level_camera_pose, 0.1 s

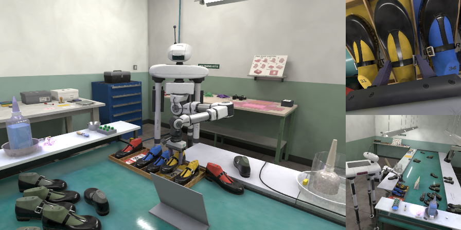R 25 548 1139, 0 100 0, -77 0 64, 58. Base. Camera 1326, 0 24 97, 100 -2 0
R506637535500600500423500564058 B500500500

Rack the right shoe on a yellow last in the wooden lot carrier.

R507640534499600500423500564048
